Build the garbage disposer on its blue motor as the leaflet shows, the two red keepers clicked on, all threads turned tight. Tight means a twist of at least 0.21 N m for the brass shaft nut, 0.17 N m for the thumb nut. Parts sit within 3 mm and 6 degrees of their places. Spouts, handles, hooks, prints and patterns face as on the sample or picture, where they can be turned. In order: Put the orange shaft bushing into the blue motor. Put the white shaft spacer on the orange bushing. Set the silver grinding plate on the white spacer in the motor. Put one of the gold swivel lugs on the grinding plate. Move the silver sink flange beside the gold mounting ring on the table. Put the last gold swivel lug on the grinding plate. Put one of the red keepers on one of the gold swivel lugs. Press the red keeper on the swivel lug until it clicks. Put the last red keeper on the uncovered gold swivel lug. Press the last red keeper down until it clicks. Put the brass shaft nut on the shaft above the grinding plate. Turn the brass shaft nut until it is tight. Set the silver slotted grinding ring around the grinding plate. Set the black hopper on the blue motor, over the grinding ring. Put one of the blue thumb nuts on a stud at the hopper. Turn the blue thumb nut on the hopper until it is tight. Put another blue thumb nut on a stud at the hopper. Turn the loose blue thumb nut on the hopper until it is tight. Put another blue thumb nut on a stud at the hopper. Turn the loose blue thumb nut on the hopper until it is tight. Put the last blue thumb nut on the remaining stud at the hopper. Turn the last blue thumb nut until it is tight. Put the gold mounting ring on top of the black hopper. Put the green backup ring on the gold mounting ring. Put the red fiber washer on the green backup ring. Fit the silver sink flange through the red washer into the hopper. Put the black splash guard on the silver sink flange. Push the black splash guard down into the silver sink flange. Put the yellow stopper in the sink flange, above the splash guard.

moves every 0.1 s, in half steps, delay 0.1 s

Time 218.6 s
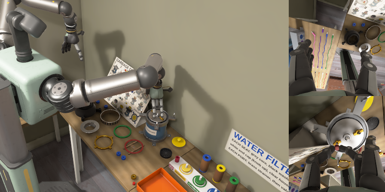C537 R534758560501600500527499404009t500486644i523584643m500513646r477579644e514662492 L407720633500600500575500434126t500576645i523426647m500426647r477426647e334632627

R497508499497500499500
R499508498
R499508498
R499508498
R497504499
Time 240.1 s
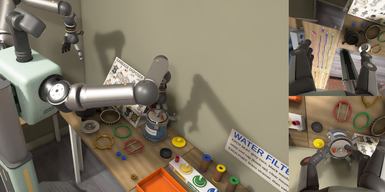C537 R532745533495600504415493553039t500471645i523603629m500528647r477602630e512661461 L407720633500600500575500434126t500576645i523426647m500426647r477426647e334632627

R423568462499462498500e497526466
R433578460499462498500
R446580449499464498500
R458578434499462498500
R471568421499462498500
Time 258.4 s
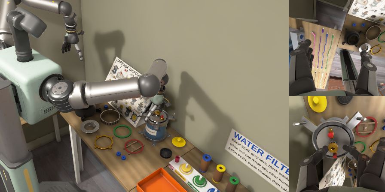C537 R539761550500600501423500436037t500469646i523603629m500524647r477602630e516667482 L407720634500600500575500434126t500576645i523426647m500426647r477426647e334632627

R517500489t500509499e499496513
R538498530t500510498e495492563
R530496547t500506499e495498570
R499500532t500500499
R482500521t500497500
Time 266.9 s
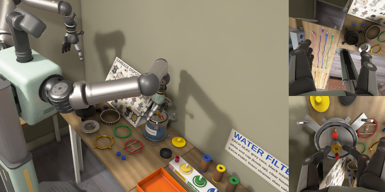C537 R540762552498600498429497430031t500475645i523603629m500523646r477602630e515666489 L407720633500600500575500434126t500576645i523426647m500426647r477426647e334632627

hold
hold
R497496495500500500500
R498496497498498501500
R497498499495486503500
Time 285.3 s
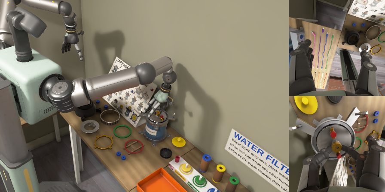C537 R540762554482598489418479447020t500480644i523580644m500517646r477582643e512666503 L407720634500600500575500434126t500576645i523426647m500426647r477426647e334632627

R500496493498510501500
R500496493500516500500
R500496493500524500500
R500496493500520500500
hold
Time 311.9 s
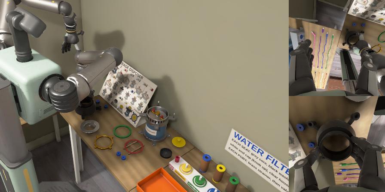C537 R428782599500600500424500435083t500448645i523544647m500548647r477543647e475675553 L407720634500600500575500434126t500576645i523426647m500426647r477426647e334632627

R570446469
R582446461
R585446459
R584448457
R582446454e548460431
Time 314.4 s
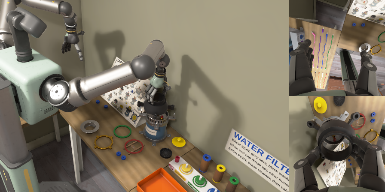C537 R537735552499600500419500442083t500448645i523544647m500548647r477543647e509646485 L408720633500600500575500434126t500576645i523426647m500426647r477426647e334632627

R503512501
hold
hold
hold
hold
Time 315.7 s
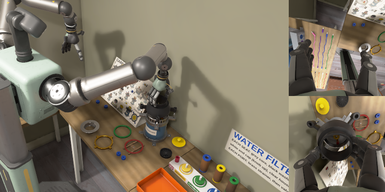C537 R540739553500600500419500442083t500448645i523544647m500548647r477543647e509648486 L407720633500600500575500434126t500576645i523426647m500426647r477426647e334632627

R501506497
R501508497
R499508498500500500500
R497508499
R497506499
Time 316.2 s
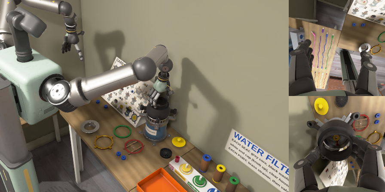C537 R540741552498600500418499442083t500448645i523543647m500548647r477543647e510649487 L407720633500600500575500434126t500576645i523426647m500426647r477426647e334632627

R498508497
R499508498
R497508499
R497508499
R497508499
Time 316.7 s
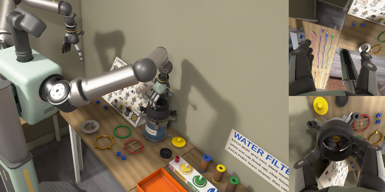C537 R540744552498600500418499442083t500448645i523543647m500548647r477543647e510650487 L407720633500600500575500434126t500576645i523426647m500426647r477426647e334632627

R498508497
R498506497
R499506498
R497508499
R497508499
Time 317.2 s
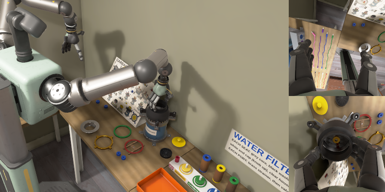C537 R540747552498600500418499442083t500448645i523543647m500548647r477543647e511652487 L407720633500600500575500434126t500576645i523426647m500426647r477426647e334632627

R499508498
R499508498
R498508497
R496504498
hold
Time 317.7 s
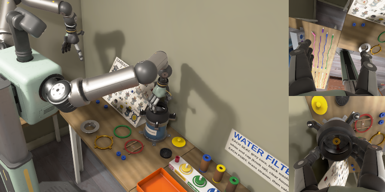C537 R540750552498600500418499443083t500448645i523543647m500548647r477543647e512653487 L407720633500600500575500434126t500576645i523426647m500426647r477426647e334632627

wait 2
R499500498t500520498i500491500m500483499r500491500
Rt500510502i500508502m500494502r500508502
Rt500495504i500530499m500510503r500530499
Rt500483502i500546490m500517501r500547490
Rt500479499i500548482m500522498r500543486
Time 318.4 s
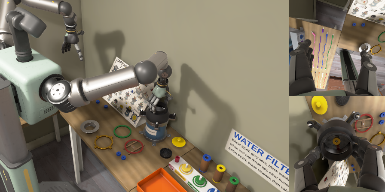C537 R540750552499600500418499443086t500448646i523553649m500552648r477552649e512653488 L407720633500600500575500434126t500576645i523426647m500426647r477426647e334632627

Ri500528487r500531484
Ri500516489r500517489
Rt500495499i500507494r500509493
Rr500505496
Rt500498499m500499500
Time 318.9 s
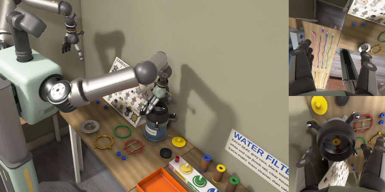C537 R540750552498600500418499442126t500428646i523600631m500573647r477601630e512654487 L407720633500600500575500434126t500576645i523426647m500426647r477426647e334632627

R498486497t500501500m500497501r500502498
R496470498t500506502i500498502m500489504r500499500
R491462504t500501500i500500499m500498500r500501499
R480468513t500503501i500499501m500495501r500501500
R459476529t500508502i500497502m500488502r500496503
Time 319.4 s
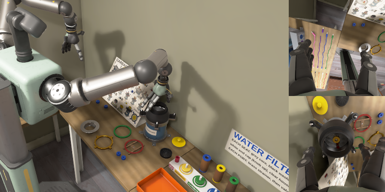C537 R540745552499600500418499442120t500429646i523602630m500567649r477601630e511651487 L407720633500600500575500434126t500576645i523426647m500426647r477426647e334632627

R438482545t500499499i500502498m500503499r500499500
R421488555i500503497m500506498r500501499
R409492561i500504496r500502498
R407496562i500504496
R407498562499500503500r500504496e482492561
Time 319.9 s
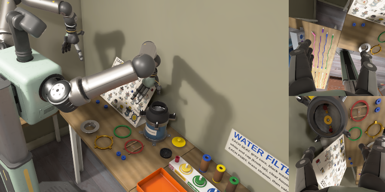C537 R523741565499600500418499442122t500429646i523599632m500569647r477599633e509649494 L407720633500600500575500434126t500576645i523426647m500426647r477426647e334632627

R407500562r500507494
R408504560i500504496
R408510557500500500500r500504496
R407516555
R411532550
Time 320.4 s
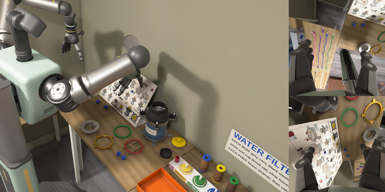C537 R498743582498600500418498443124t500428645i523598633m500570647r477602629e504648511 L407720634500600500575500434126t500576645i523426647m500426647r477426647e334632627

R418548546502500499500i500504496r500501499e472524568
R424560544
R427566545500500500500
R427564549
R428562554i500504496
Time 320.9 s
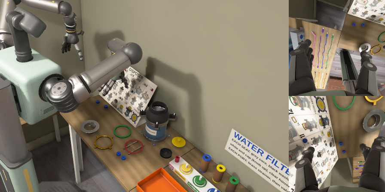C537 R476756596499600500418499443124t500428645i523598633m500570647r477603629e496656529 L407720634500600500575500434126t500576645i523426647m500426647r477426647e334632627

R429558556502500499500
R429556556
R429556556i500507494
R429560556
R435564551i500504496
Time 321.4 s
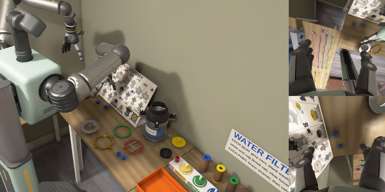C537 R457773611500600499418499443124t500428645i523599633m500570647r477603629e481669548 L407720634500600500575500434126t500576645i523426647m500426647r477426647e334632627

R446566542e425554546
R464558528
R483544511i500504497
R497526499i500504496
R501510497
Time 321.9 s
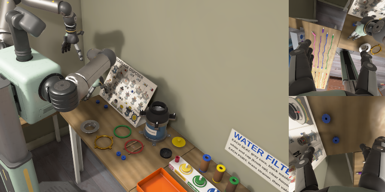C537 R444789622500600500418500443124t500428645i523599632m500570647r477603629e466681559 L407720634500600500575500434126t500576645i523426647m500426647r477426647e334632627

Ri500501499
R500498496500500500500
hold
hold
hold
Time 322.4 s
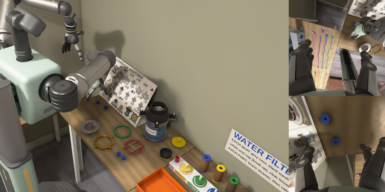C537 R444790622500600500418500443124t500428645i523603629m500570647r477603629e465682559 L407720634500600500575500434126t500576645i523426647m500426647r477426647e334632627

hold
R501496497
R502496496
hold
R502498496
hold
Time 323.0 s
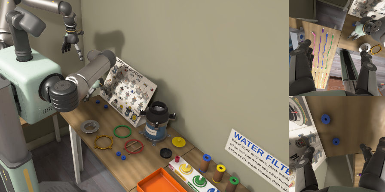C537 R445790622500600500418500443124t500428645i523603629m500570647r477603629e466682559 L407720634500600500575500434126t500576645i523426647m500426647r477426647e334632627

hold
R501500497t500502500m500499500
Rt500505500m500495500
R500502496t500508500m500492500
R500502496t500510500m500490500
R501502497t500510500m500490500
R501502497m500489500
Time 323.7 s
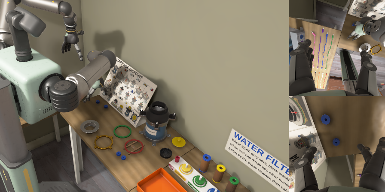C537 R445791621500600500418500443109t500435645i523603629m500562647r477603629e466683559 L407720634500600500575500434126t500576645i523426647m500426647r477426647e334632627

R499502498t500506500m500489500
R499502498t500506499m500489499
R501502497t500507499m500489499
R500502496t500507499m500489500
R500502496t500508500m500489501
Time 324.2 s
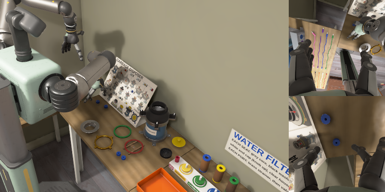C537 R445792622500600500418500443083t500446645i523603629m500546646r477603629e465684559 L407720634500600500575500434126t500576645i523426647m500426647r477426647e334632627

R500502496t500509500m500488500
R501502497t500509500m500488500
R501502497500502500500t500509500m500495500
R501502497t500509500m500495500
R501502497t500510500m500496500
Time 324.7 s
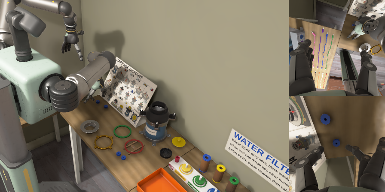C537 R445793622500600500418500443056t500456645i523603629m500530647r477603629e465684559 L407720634500600500575500434126t500576645i523426647m500426647r477426647e334632627

R501502497t500511500
R501502497t500504500m500499500
R501502497t500506499i500498502m500489498r500498502
R501502497t500501500i500499500m500499500r500500501
R501502497t500505500i500500499m500501500
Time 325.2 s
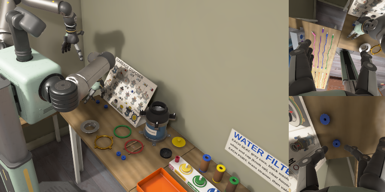C537 R445794622500600500418500443041t500467645i523603629m500525646r477602629e465685559 L407720634500600500575500434126t500576645i523426647m500426647r477426647e334632627

R501502497i500501499
R500502496
R500502496r500501499
R501502497r500502498
R501502497
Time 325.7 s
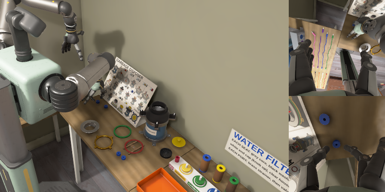C537 R445795622500600500418500443037t500471645i523603629m500526646r477601631e464686559 L407720634500600500575500434126t500576645i523426647m500426647r477426647e334632627

R499502498e497518499
R501502497
R501502497
R501502497
R500508496
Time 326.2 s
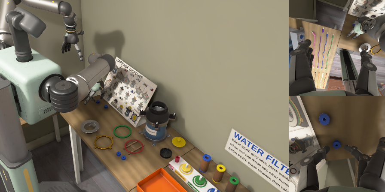C537 R445796622500600500418500443037t500472645i523603629m500526646r477601631e465688559 L407720634500600500575500434126t500576645i523426647m500426647r477426647e334632627

R501514497
R501520497
R499522498
R499514498
hold
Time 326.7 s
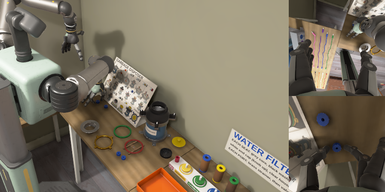C537 R445801622500600499418500443037t500472645i523603629m500526646r477601631e463691559 L407720634500600500575500434126t500576645i523426647m500426647r477426647e334632627

hold
hold
Rt500503500m500497500r500502498
Rt500507500m500493500
Rt500510500m500490500
Rt500503500m500499500
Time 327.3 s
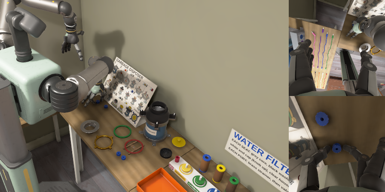C537 R445801622500600500418500443029t500475645i523603629m500522646r477600631e463692559 L407720634500600500575500434126t500576645i523426647m500426647r477426647e334632627

Rt500505499i500498502m500494498r500501499
Rt500508497i500494505m500489496r500498502
Rt500509497i500494505m500486496r500495504
Ri500494505m500489497r500493505
Ri500494505r500493505
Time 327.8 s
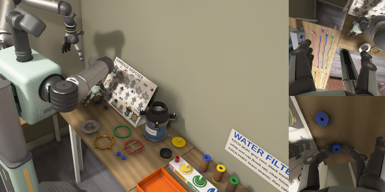C537 R445801622500600500418500443019t500480644i523598633m500517646r477597634e463692559 L407720634500600500575500434126t500576645i523426647m500426647r477426647e334632627

Ri500494505r500493505
Ri500493505m500489496r500493504
Rr500493504
hold
R500488496i500497502r500494503
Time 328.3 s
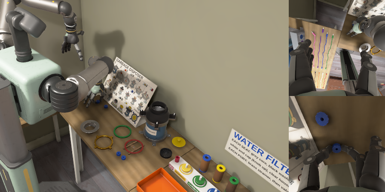C537 R445801622500600500418500443019t500480644i523589640m500517646r477586641e463692559 L407720634500600500575500434126t500576645i523426647m500426647r477426647e334632627

R500472496i500497502r500494503
R506458491
R516454485r500496502
R534454468500504500500
R553450449500514500500
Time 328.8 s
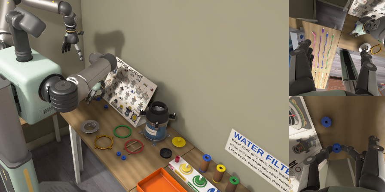C537 R448792619500600500417500444019t500480644i523586642m500517646r477579645e470685556 L407720634500600500575500434126t500576645i523426647m500426647r477426647e334632627

R568450435500522500500
R570452428500526500500
R571452426500528500500
R568452425500526500500e570468431
R569452422498526501500e567468423
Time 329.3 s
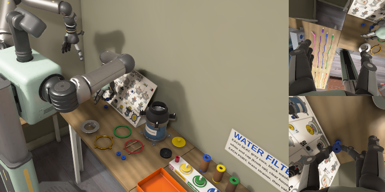C537 R465780603500600501407500463019t500480644i523586642m500517646r477578645e489677543 L407720634500600500575500434126t500576645i523426647m500426647r477426647e334632627

R566452422498528501500e559468422
R562452419498528501500
R559446419500526500500
R553446416500526500500e534452416
R547442415497526499500e525446417
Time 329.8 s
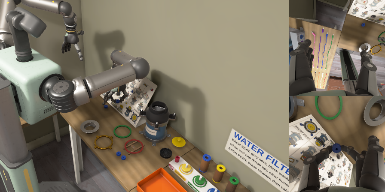C537 R482767582500600501401500487019t500480644i523586642m500517646r477578645e506669520 L407720634500600500575500434126t500576645i523426647m500426647r477426647e334632627

R543438415497528499500e524458411
R541440416500528500500e517460408
R547446417500520500500e510460408
R558456417498510501500e508476409
R571468421e507492412
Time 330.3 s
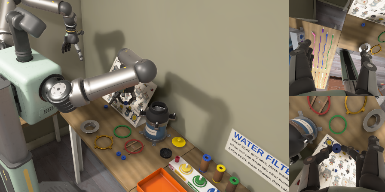C537 R495752559500600501400500509019t500480644i523586642m500517646r477578645e512656494 L407720633500600500575500434126t500576645i523426647m500426647r477426647e334632627

R582478428e505502419
R587484432499500498500e502508430
R588490436e500510438
R590494440
R592498440
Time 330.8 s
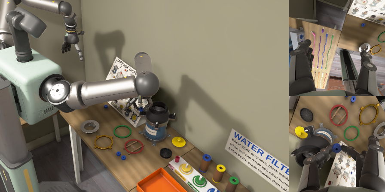C537 R518748541499600500400499510019t500480644i523586642m500517646r477578645e513657471 L407720633500600500575500434126t500576645i523426647m500426647r477426647e334632627

R586502445
R574508452
R554514465
R529518482
R509516492
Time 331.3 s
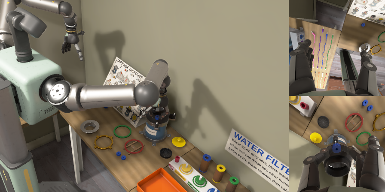C537 R537750529499600500400499510019t500480644i523586642m500517646r477578645e513661462 L408720633500600500575500434126t500576645i523426647m500426647r477426647e334632627

hold
hold
hold
hold
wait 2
R497498502
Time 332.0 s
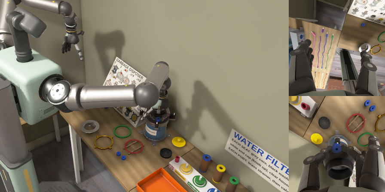C537 R538752528500600500400500510019t500480644i523586642m500517646r477578645e513662462 L407720633500600500575500434126t500576645i523426647m500426647r477426647e334632627

R495498503
hold
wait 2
R496500498
R496504498501500502500e499496503
R496508498502500503500
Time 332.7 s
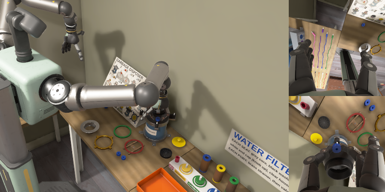C537 R537752529500600500400500510019t500480644i523586642m500517646r477578645e513662462 L407720633500600500575500434126t500576645i523426647m500426647r477426647e334632627

R497508499502500503500
R497508499502500503500
R499508498
R499508498
R497510499
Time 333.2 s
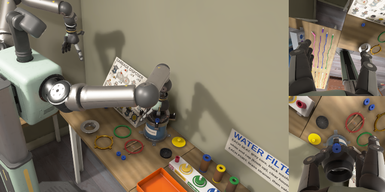C537 R537755529497600501401497510019t500480644i523586642m500517646r477578645e513663462 L407720633500600500575500434126t500576645i523426647m500426647r477426647e334632627

R497508499
hold
hold
hold
hold
Rt500506498m500490496
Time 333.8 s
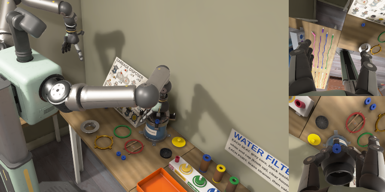C537 R537756529497600501401497510018t500480644i523586642m500517646r477578645e513664462 L407720633500600500575500434126t500576645i523426647m500426647r477426647e334632627

Rt500502500m500496499
Rt500499500m500501500
hold
Rt500499500m500501500
Rt500499500
Rt500498500m500502500
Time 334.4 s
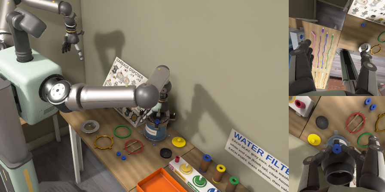C537 R537756528497600501401497510022t500479645i523586642m500519646r477578645e513664462 L407720633500600500575500434126t500576645i523426647m500426647r477426647e334632627

hold
Ri500501499r500502499
Rt500499500i500507495m500502500r500511494
Rt500499500i500512491r500514492
Rt500499500i500511492m500502500r500516490
